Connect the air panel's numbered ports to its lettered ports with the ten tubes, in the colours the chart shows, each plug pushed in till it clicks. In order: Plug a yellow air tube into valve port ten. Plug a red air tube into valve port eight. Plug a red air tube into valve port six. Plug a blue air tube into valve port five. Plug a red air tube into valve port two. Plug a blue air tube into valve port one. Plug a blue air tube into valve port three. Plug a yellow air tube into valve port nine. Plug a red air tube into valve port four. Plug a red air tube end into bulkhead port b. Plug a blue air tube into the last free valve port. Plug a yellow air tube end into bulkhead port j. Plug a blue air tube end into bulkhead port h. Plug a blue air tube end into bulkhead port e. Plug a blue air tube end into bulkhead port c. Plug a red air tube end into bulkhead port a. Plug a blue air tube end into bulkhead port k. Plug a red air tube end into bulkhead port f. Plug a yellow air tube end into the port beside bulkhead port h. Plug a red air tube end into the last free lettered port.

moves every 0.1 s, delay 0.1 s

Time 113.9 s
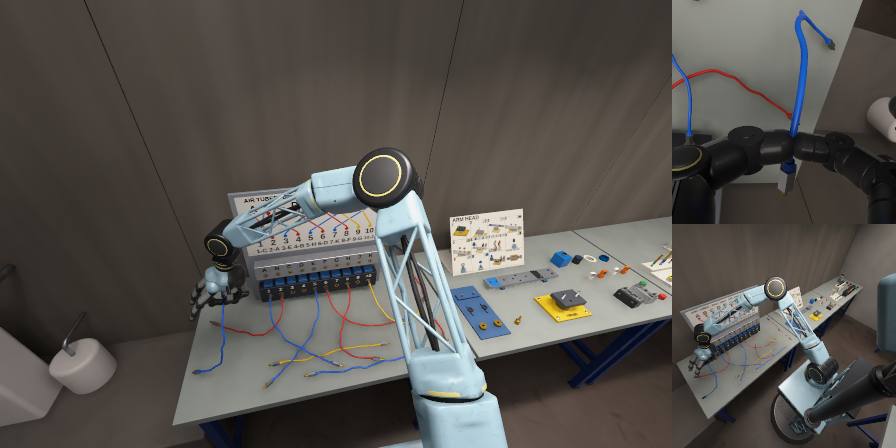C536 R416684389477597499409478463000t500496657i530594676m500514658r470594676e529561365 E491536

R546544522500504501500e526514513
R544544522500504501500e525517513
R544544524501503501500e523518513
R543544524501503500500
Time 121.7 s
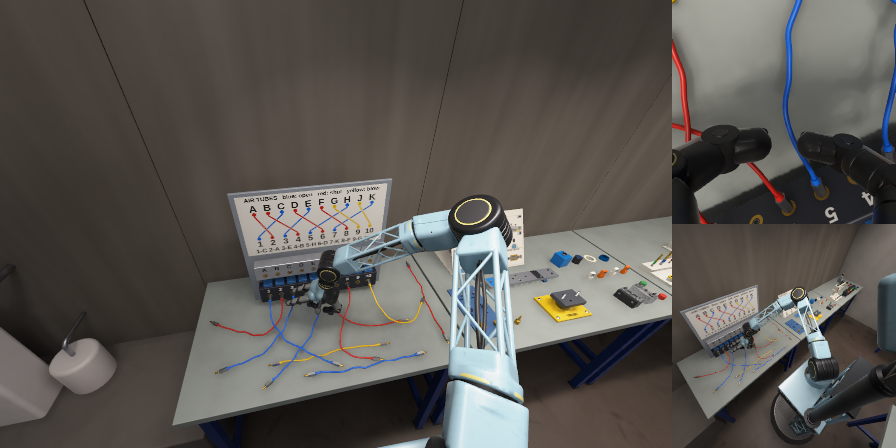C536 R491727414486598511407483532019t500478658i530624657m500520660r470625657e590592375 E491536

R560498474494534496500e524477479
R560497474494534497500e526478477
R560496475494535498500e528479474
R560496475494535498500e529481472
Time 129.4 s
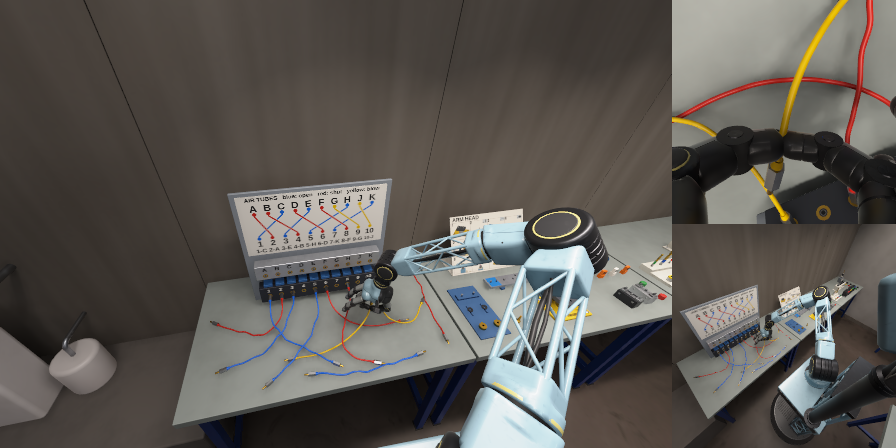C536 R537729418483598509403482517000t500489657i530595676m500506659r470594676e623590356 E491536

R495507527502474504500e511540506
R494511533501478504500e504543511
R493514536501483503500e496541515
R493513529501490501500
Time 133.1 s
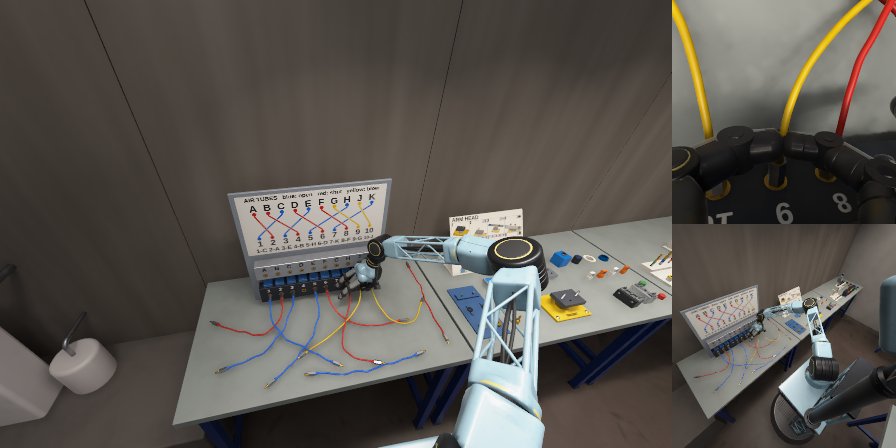C536 R530737448475597503406476476000t500489657i530595676m500507659r470594676e617619369 E491536

hold
R500499505
R501499501t500510493i500507496m500483488r500508496e505503497
R501500499t500498499i500517491m500500497r500517491
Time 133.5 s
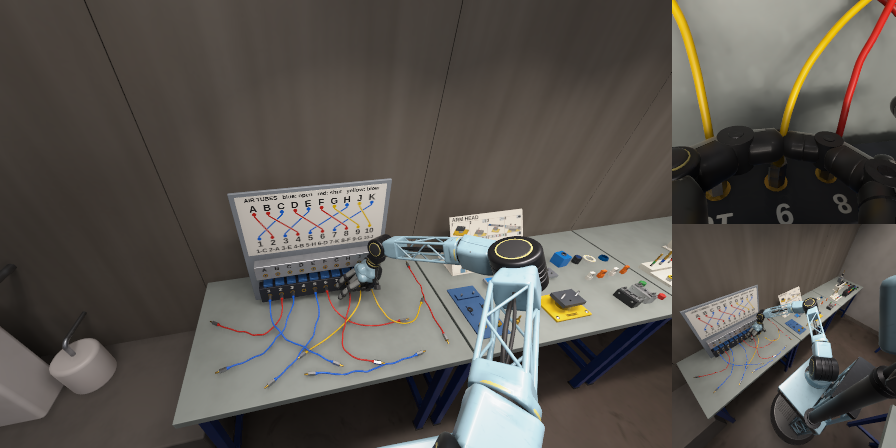C536 R530737448475597503406476476000t500489657i530595676m500507659r470594676e617619369 E491536

R501500497t500490501i500523487m500512501r500525485
R501500498t500489501i500520487m500514501r500517489
R501500498t500489501i500514489m500512501r500515489
Rt500490501i500508493m500506500
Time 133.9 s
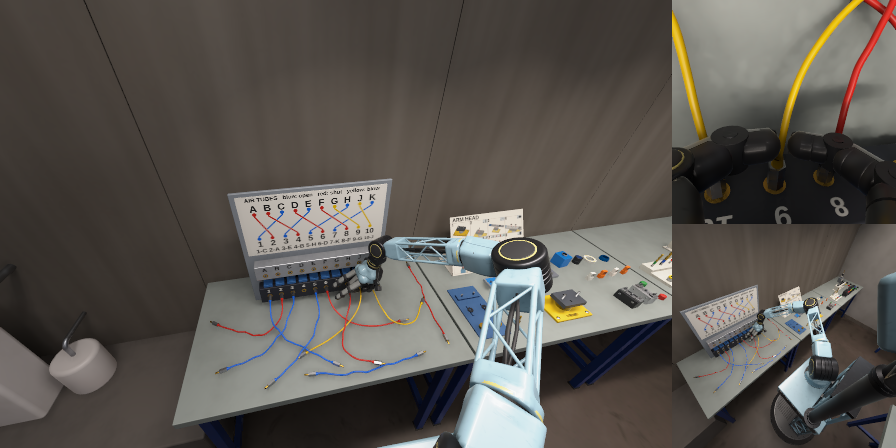C536 R530737446474597503406476475009t500484657i530617664m500515660r470617664e619619367 E491536

Rm500501500
Rt500492502
hold
R503500499t500493503m500499500
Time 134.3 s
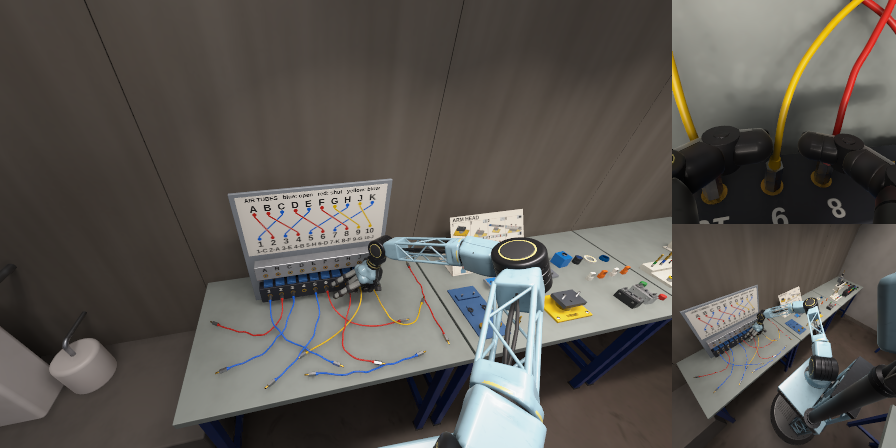C536 R530737446474597503406476475019t500479656i530624657m500521660r470624657e619619367 E491536

R504494497500502500500
R508487493500505500500t500494503
R517481484500514500500
R525479475499523499500t500497502e519461477
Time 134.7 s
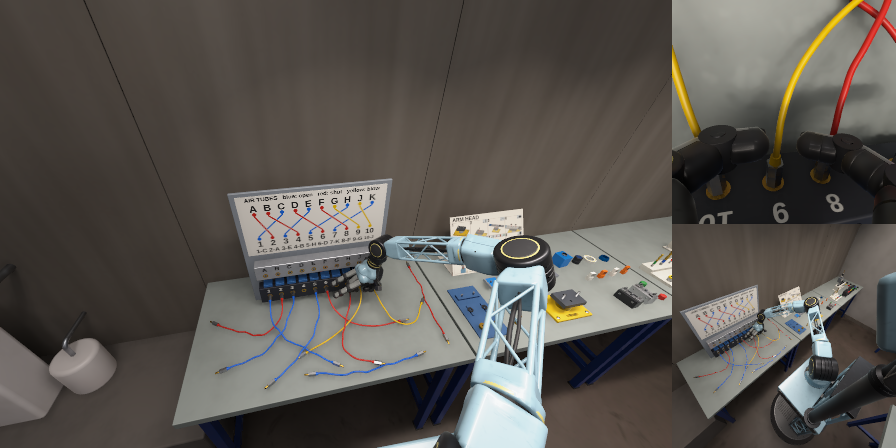C536 R531734444475597504406476477021t500475658i530624657m500520660r470624657e620616366 E491536

R529483472499529499500t500502500e515456476
R529491473499532498500t500505498e508456479
R530497474498532498500t500505498
R530500475497532498500
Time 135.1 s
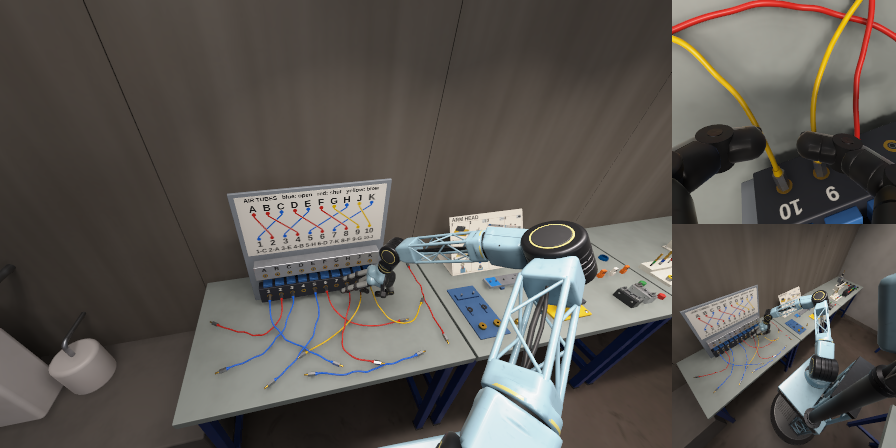C536 R543727434480597513404478517022t500474659i530624657m500520660r470624657e625597357 E491536

R531501477497533499500e496468487
R530502478497533499500t500501500e496472488
R532502479497534499500e495476490
R532500482497535499500e495478491
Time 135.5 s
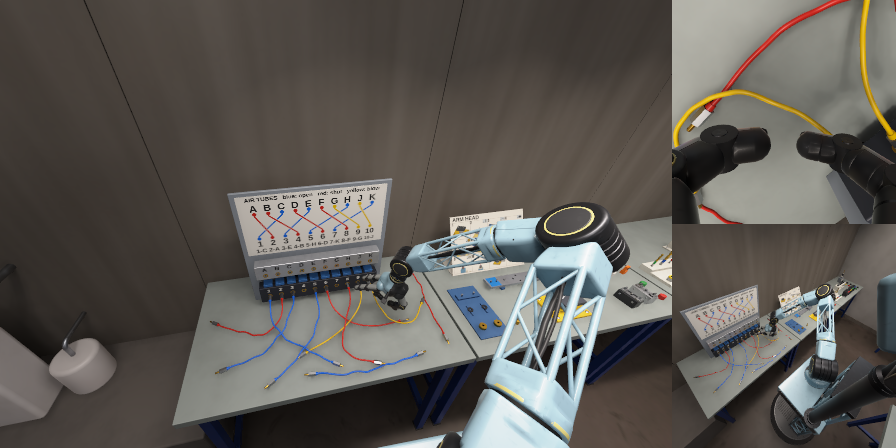C536 R556728424490598517423481561019t500477658i530624657m500520660r470624657e624583351 E491536

R532500484496535499500e496482492
R532500486496535499500e497485492
R533500487496536500500e499488492
R533498488497536501500e501490491
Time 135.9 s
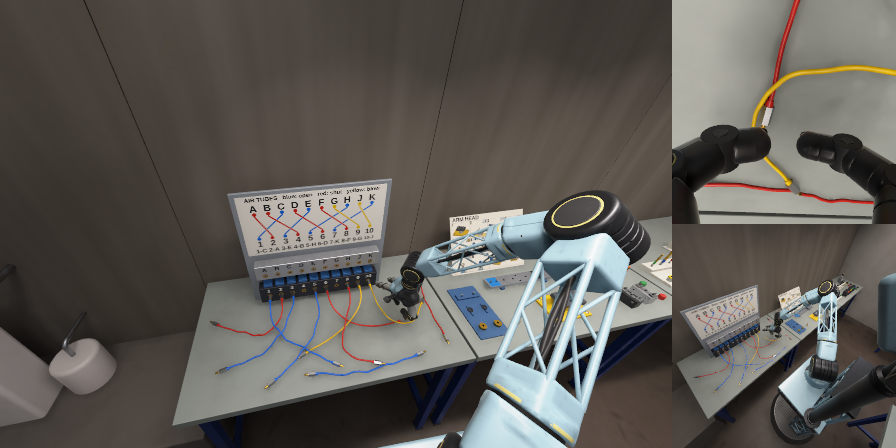C536 R571728417499599515465486592019t500478658i530624657m500520660r470624657e623575347 E491536

R534498489497536501500e503492491
R533498491496535501500e504494491
R533498492496535502500e505495491
R533497492497535502500e507495489
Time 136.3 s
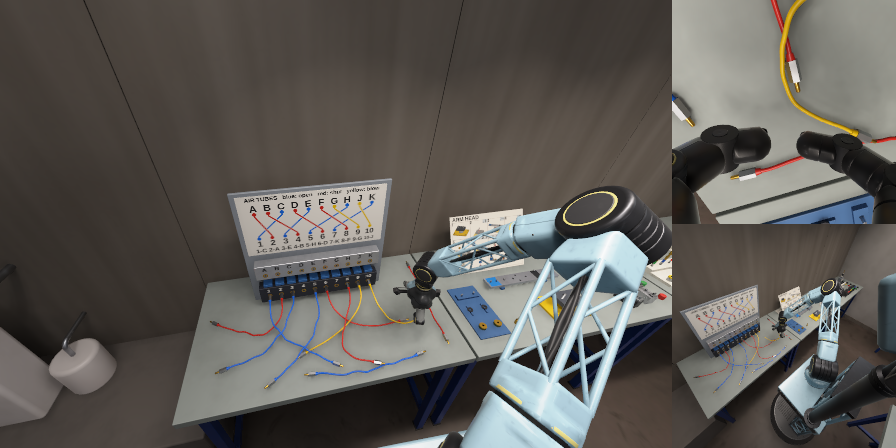C536 R585727412505599509518490598019t500478658i530624657m500520660r470624657e624571342 E491536

R534497492498535502500e509496488
R533497493498535503500e509497488
R533497494498536503500e509497488
R534496495499536503500e509497487
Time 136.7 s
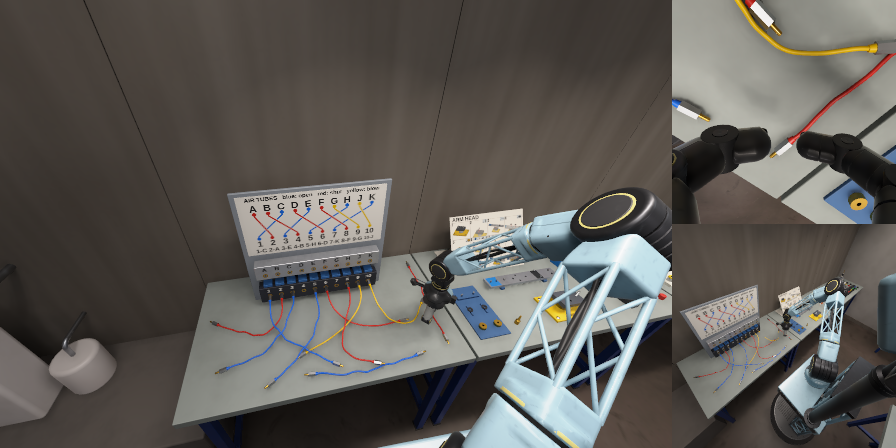C536 R599726408504600503566495575019t500478658i530624657m500520660r470624657e628569337 E491536

R532497495499533503500e509498488
R528497496500529503500e508498489
R521498497500522502500e506498491
R514498498500514501500
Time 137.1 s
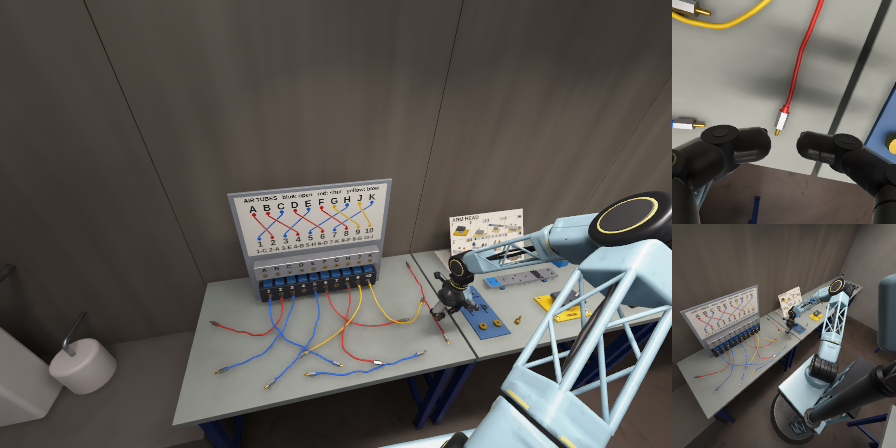C536 R612725406500600501594499534019t500478658i530624657m500520660r470624657e631568332 E491536

R507499499500508500500
R503500499500503500500
hold
hold
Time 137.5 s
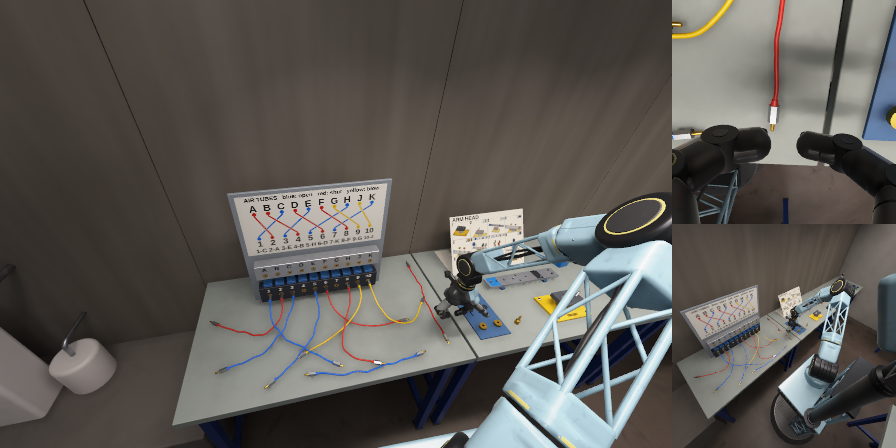C536 R617724405500600501598500520019t500478658i530624657m500520660r470624657e632567331 E491536

hold
R498506501
R497514502
R495527503500501500500e500518516
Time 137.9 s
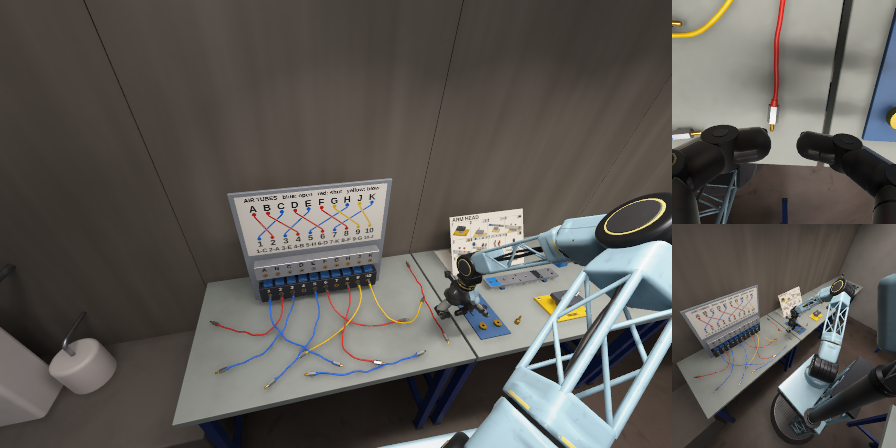C536 R616725406500600501598500520019t500478658i530624657m500520660r470624657e632568331 E491536

R494537504e500525521
R495542504e499528524
R495540503500501500500e498527523
R496534501e498523518
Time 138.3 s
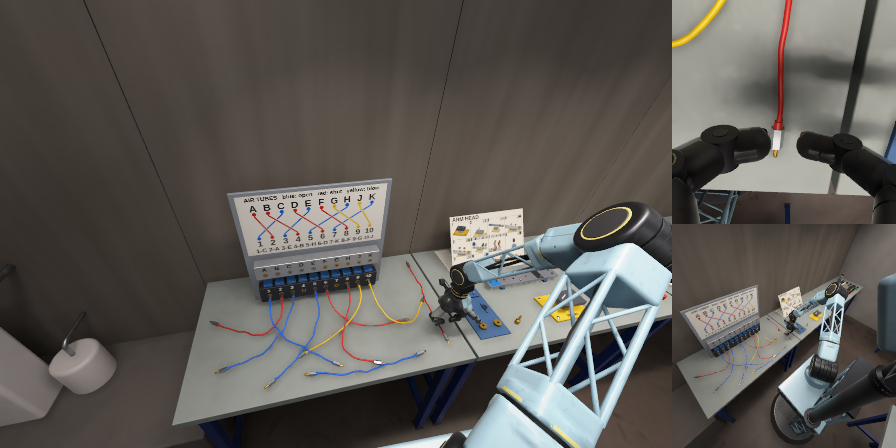C536 R614739407499600500598501520019t500478658i530624657m500520660r470624657e632578339 E491536

R498527501e497518514
R499518500e498512509
R500510500e498507506
R500504500e498502503
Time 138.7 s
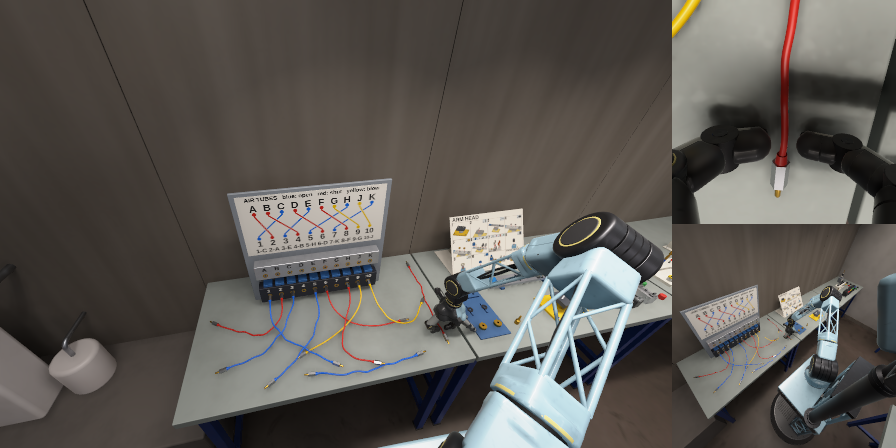C536 R613752407499600500598501519019t500478658i530624657m500520660r470624657e632586345 E491536

Re499501501
hold
Rm500500501
Rt500501501m500499501
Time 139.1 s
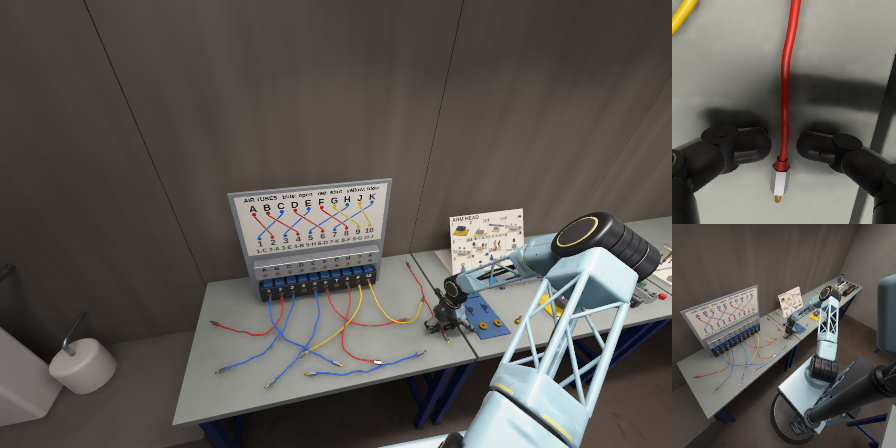C536 R613752408499600500598501519019t500478657i530624657m500520659r470624657e632586346 E491536

Rt500504501m500496501
Rt500504500
Rt500504500m500495500
Rt500504500m500495500
hold
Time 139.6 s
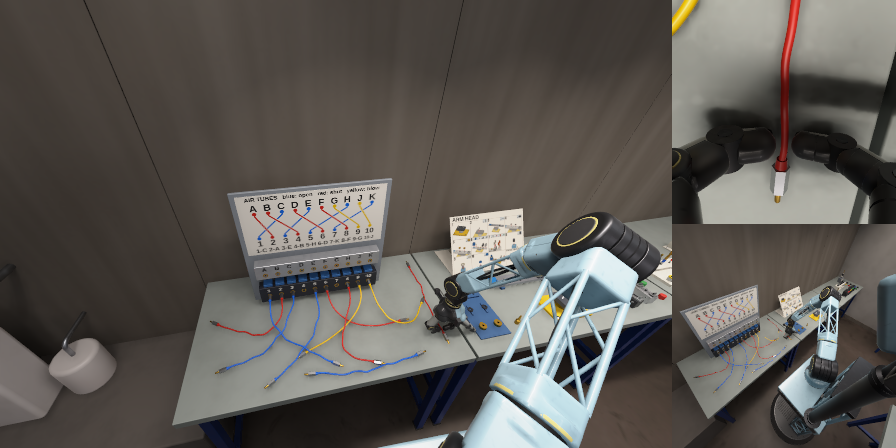C536 R613752408499600500598501519011t500482658i530624657m500515660r470624657e632586346 E491536

Rt500503500m500496500
Rt500503500m500496500
Rt500503501m500496501
Rt500504501m500496501
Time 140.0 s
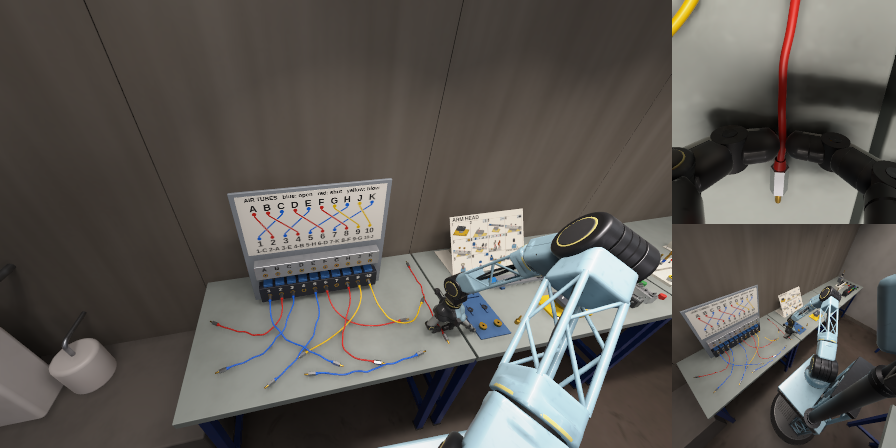C536 R613752408499600500598501519003t500485657i530624657m500511659r470624657e632586346 E491536

Rt500504500m500495500
Rt500505500m500495500
Rt500506496i500497502m500489494r500498502
Rt500512492i500493506m500480487r500494505
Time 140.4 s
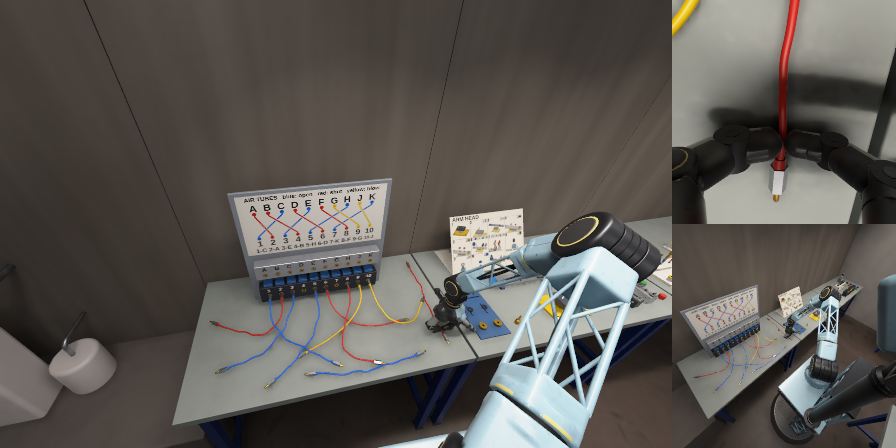C536 R613752408499600500598500519001t500486659i530624657m500510661r470624657e632586346 E491536

Rt500518488i500492506m500472480r500493506
Rt500517489i500492506m500474481r500492506
Ri500492506r500492506
Ri500492506m500475482r500492506
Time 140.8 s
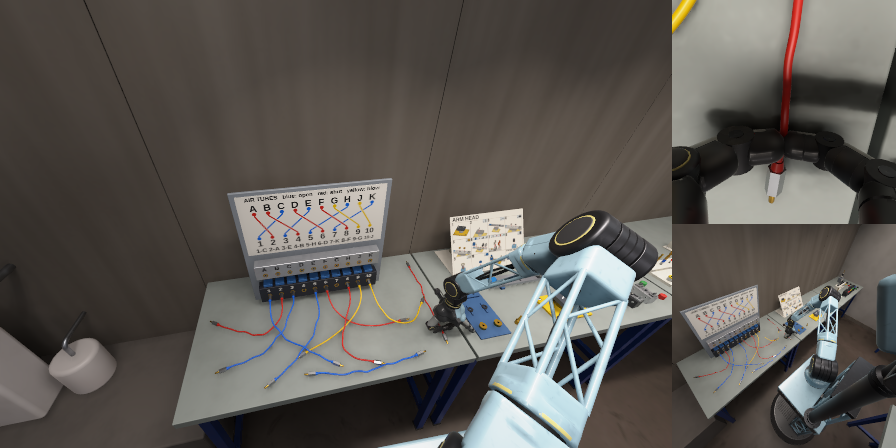C536 R614752408501600501598499519000t500489656i530618662m500507659r470620661e631586346 E491536

Ri500492506r500492506
hold
Ri500492505r500492506
R498501499499500502500i500492505
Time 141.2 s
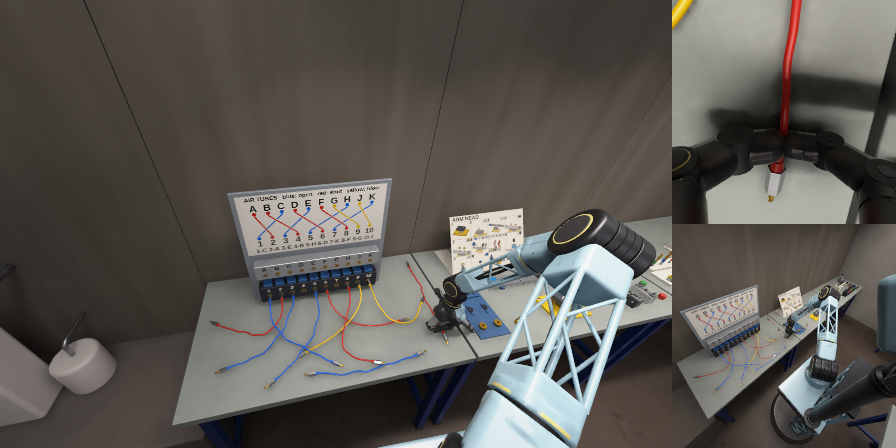C536 R614752408502600501598498519000t500489657i530616664m500507659r470617663e630585347 E491536

R498499499i500492505r500492506
R498495499i500492505r500492505
R499491499i500492505r500492505
R500486499i500492505r500492505
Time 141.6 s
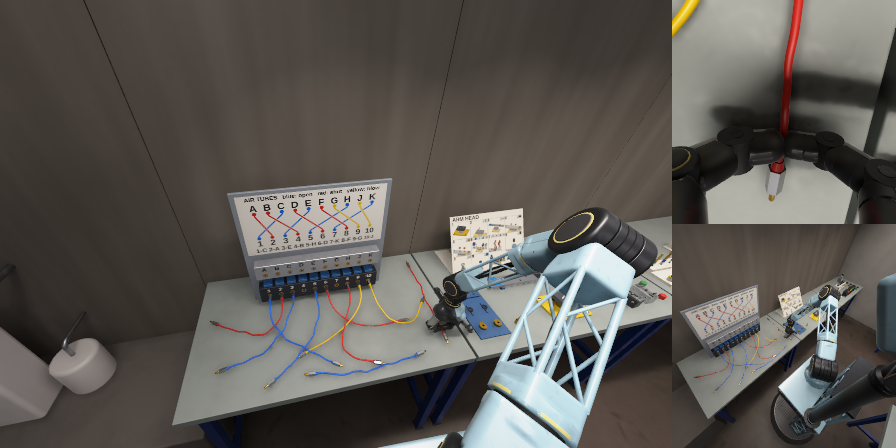C536 R613750408501600500598499519000t500489657i530609668m500507659r470610668e630584347 E491536

R500483500i500493504r500492505e507492488
R500483500i500493504r500492505
R500486500i500493504r500493504
R500490500i500494503r500496502
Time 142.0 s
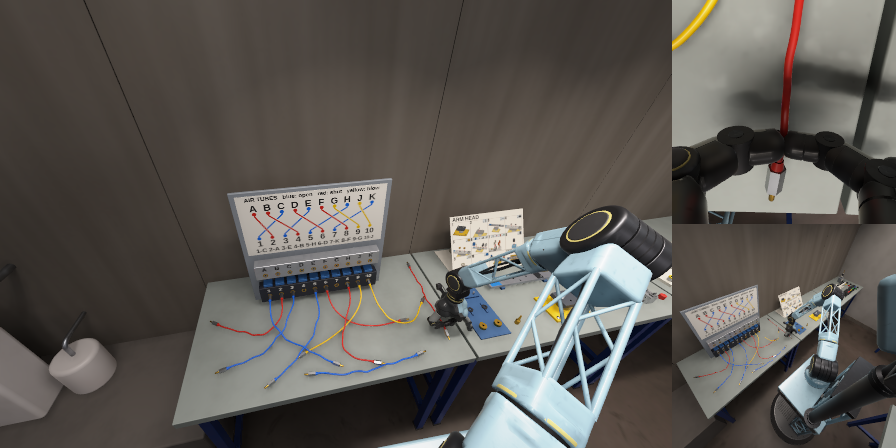C536 R613744408500600500598500519000t500489657i530600673m500507659r470601674e631581343 E491536

Ri500495502
Rr500499500
Rr500498500
Rr500498501
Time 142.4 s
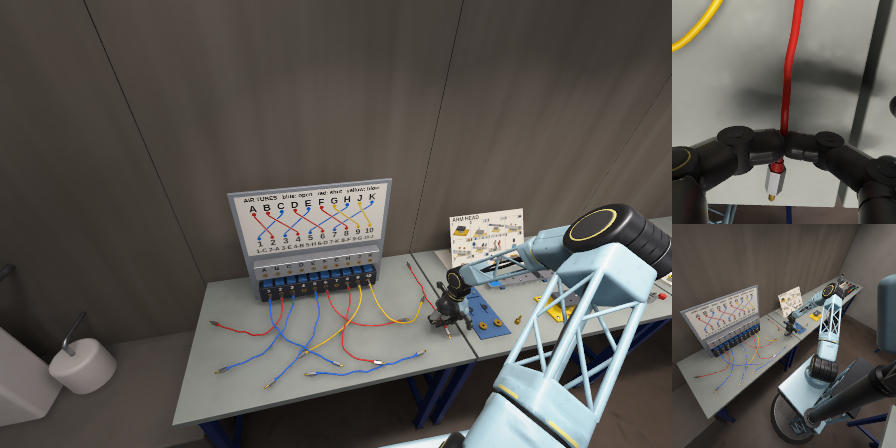C536 R613742408500600500598500519000t500489657i530594676m500507659r470597675e631579341 E491536

Rr500497501
R500495500500499500500
R500488500500498500500
R500473500500495499500e501484487
R502457500500490499500
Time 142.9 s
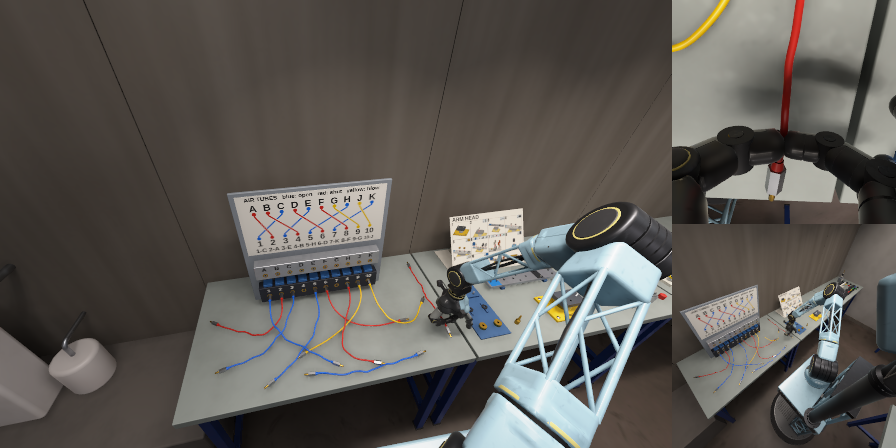C536 R613738408500600500598500521000t500489657i530594676m500507659r470594676e631578340 E491536

R502444501500485499500
R503438501500482499500e499467470
R502435501499481498500e500469468
R503435501499480498500e499471467
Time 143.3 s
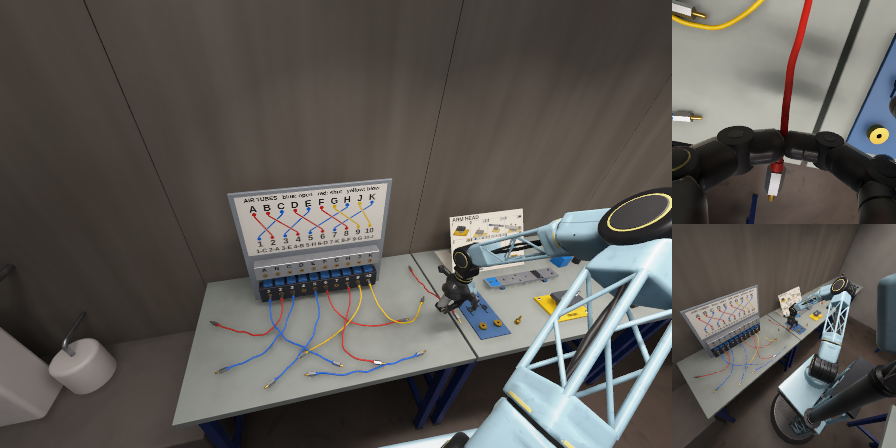C536 R615714408502600501591498542000t500489657i530594676m500507659r470594676e631565329 E491536

R503434502500479499500e497472467
R503434501500479499500e496473468
R501434501500478498500e495475469
R498435501500476498500e494478470
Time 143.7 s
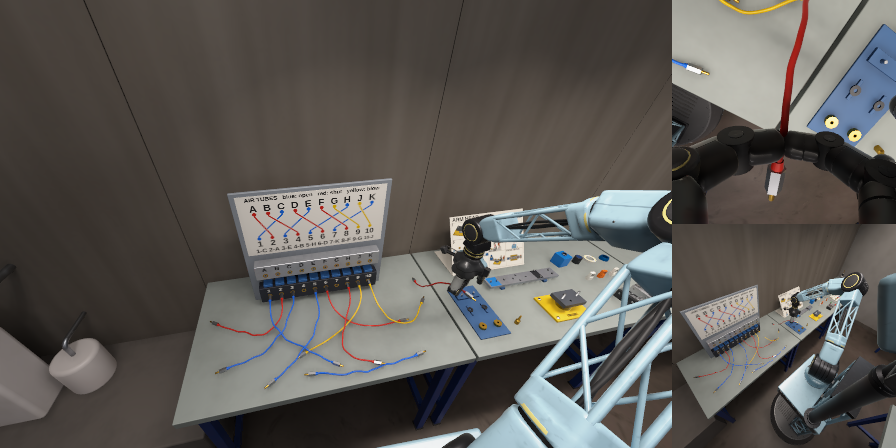C536 R616686409504600502573495568000t500489657i530594676m500507659r470594676e629552315 E491536

R489437500500472498500e492479471
R479440498501469498500e492481473
R467449496501466498500e493484477
R457462495501464499500e495489483
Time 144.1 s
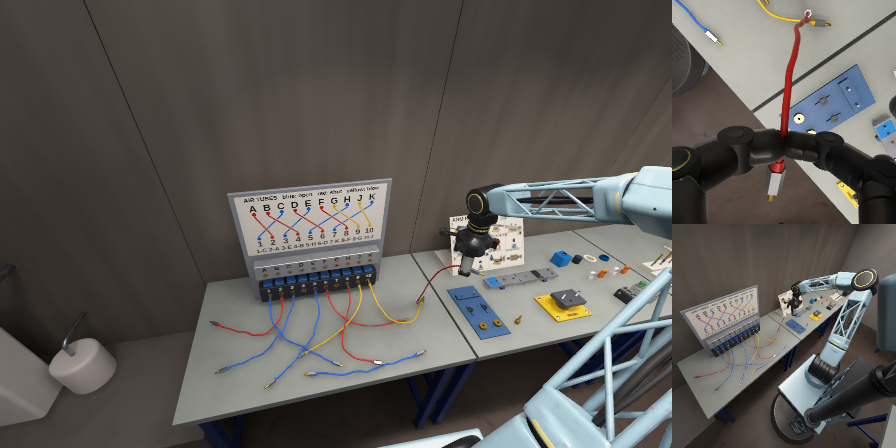C536 R610660408506600507538491592000t500489657i530594676m500507659r470594676e626542302 E491536

R447477494502464499500e498494490
R440490493502465499500e500499497
R436501491502467500500e502503505
R435510492502470500500e502507513
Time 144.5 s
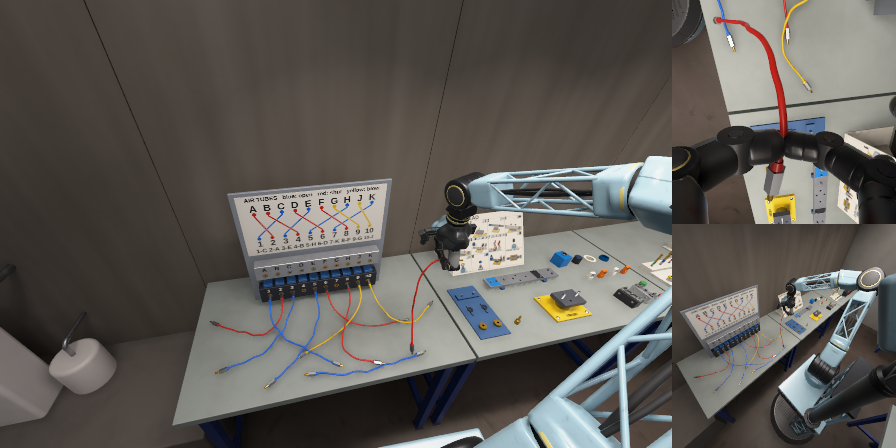C536 R586652406503599512486488598000t500489657i530594676m500507659r470594676e624538298 E491536

R436516492502473501500e502509519
R437520492502474501500e501511525
R439522492502475501500e500513529
R439524492502477501500e497515534
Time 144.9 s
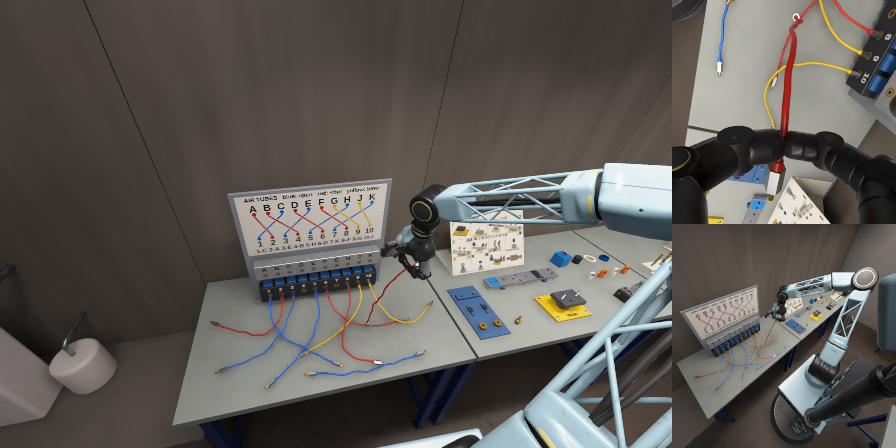C536 R559659402498599516448485584000t500489657i530594676m500507659r470594676e623541305 E491536

R440526493501477502500
R441527494501477502500
R441529495502477502500e489521544
R441529496502477502500e488525546
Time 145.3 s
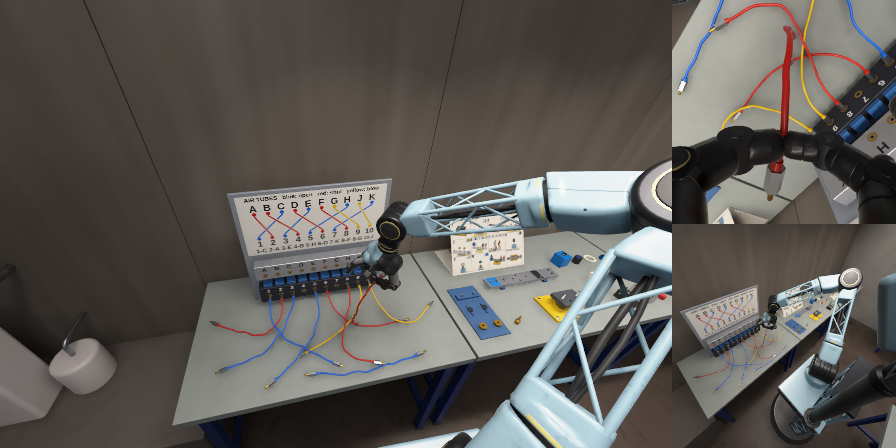C536 R534670399491598516423483562000t500489657i530594676m500507659r470594676e620548321 E491536

R443531498502478502500e485528548
R445533499501478502500e482531549
R446536501501478502500e479535550
R448539504502478502500e477539549
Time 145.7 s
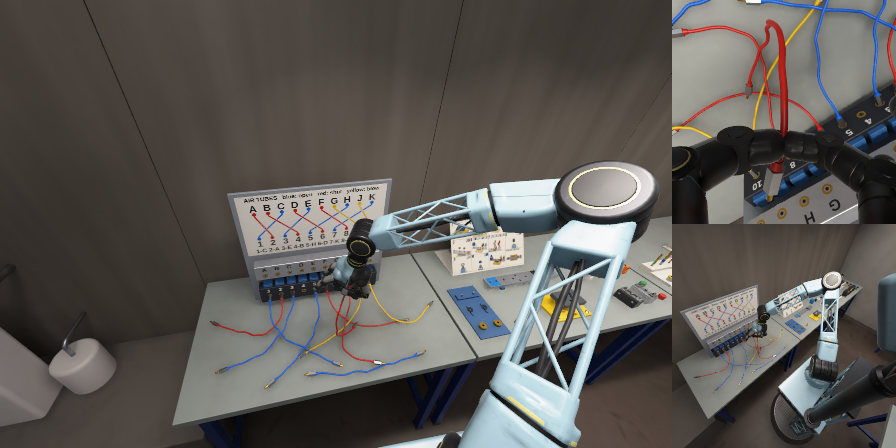C536 R509684399484598513407481532000t500489657i530594676m500507659r470594676e613559342 E491536

R452542508502479503500e477543546
R456546512501480503500e476547544
R462549517501482502500e476550541
R467552521501484502500e477552536
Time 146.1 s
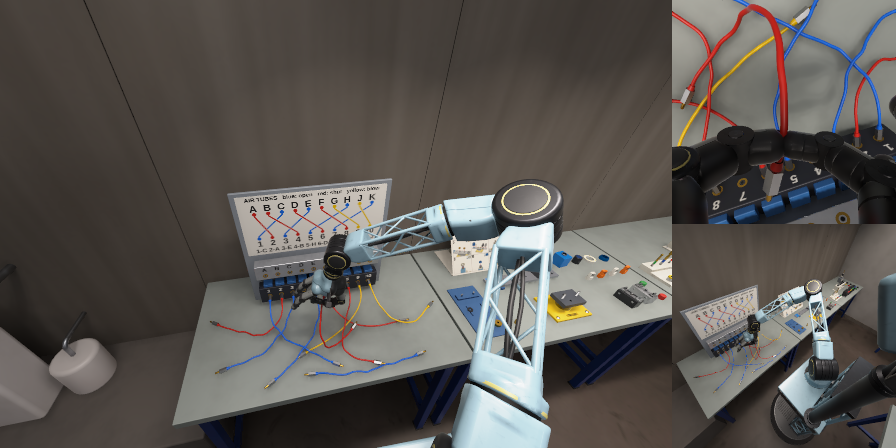C536 R489703402478597508403478502000t500489657i530594676m500507659r470594676e602578363 E491536

R471553526501486502500e477554532
R474552530501487502500e476554528
R478546532501489501500t500516490e479549522
R482539532502493501500e480543517
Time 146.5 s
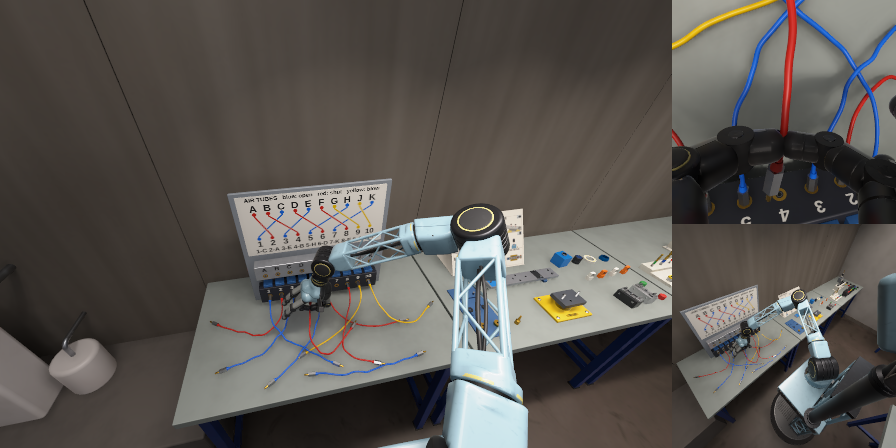C536 R476725413475597503405476481000t500489657i530594676m500507659r470594676e592601377 E491536

R488527528502496501500
R494516521
R498506513
hold
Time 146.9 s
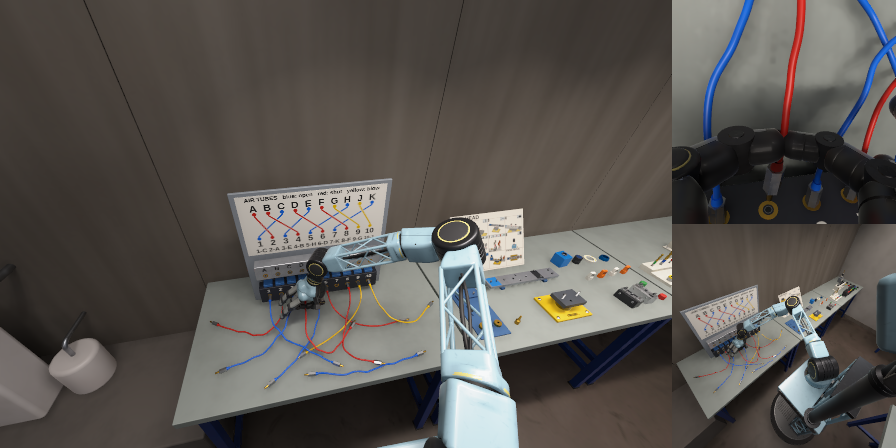C536 R471735423474597502406475475000t500489657i530594676m500507659r470594676e585615383 E491536

R501500501
hold
hold
hold
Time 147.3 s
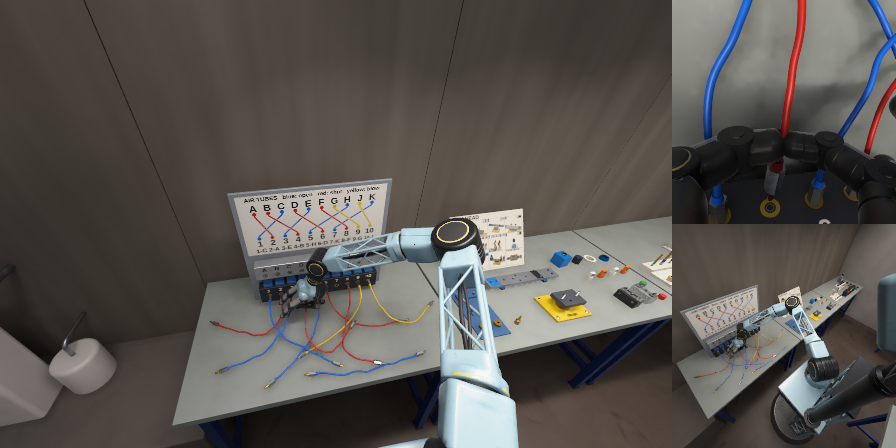C536 R471736424474596503406475476000t500489657i530594676m500507659r470594676e584615383 E491536

hold
hold
hold
hold
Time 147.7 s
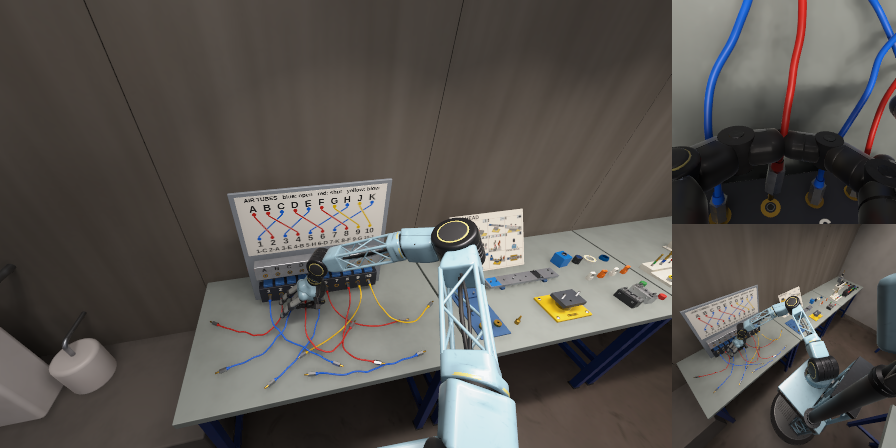C536 R471736424474596503406475476000t500489657i530594676m500507659r470594676e584615383 E491536

hold
hold
hold
hold
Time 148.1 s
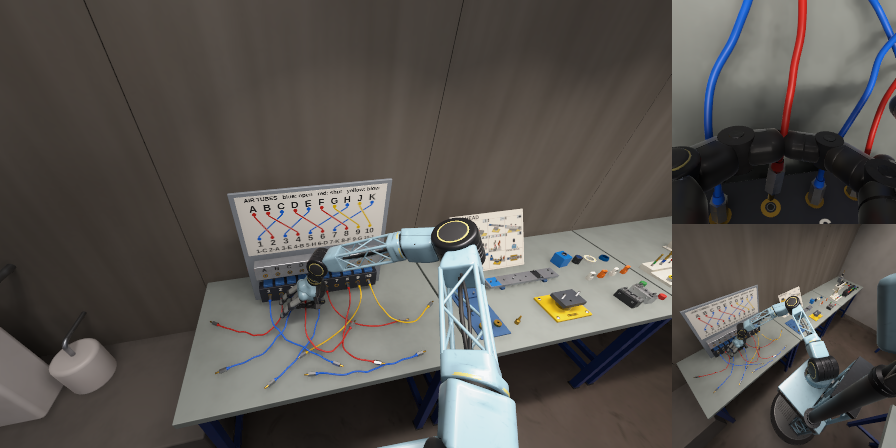C536 R471736424474596503406475476000t500489657i530594676m500507659r470594676e584615383 E491536

hold
hold
R499500504
R498501508
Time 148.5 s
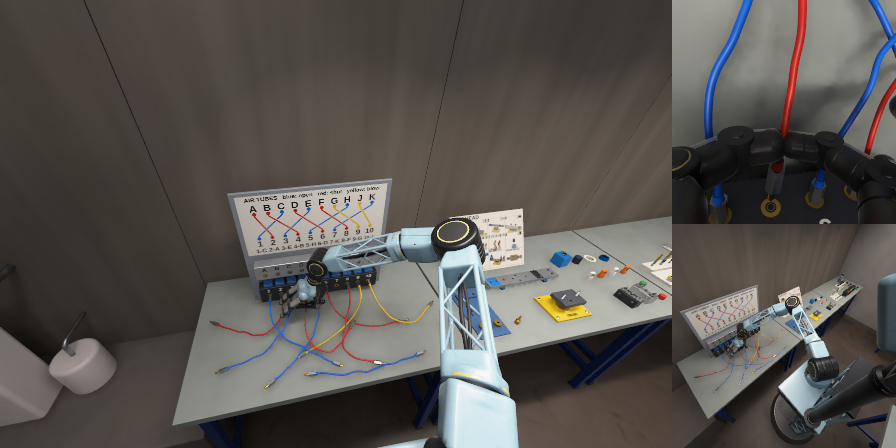C536 R471736424474596503406475476000t500489657i530594676m500507659r470594676e584615383 E491536

R497501510
R497501509
R497503508e497508502
R497505508
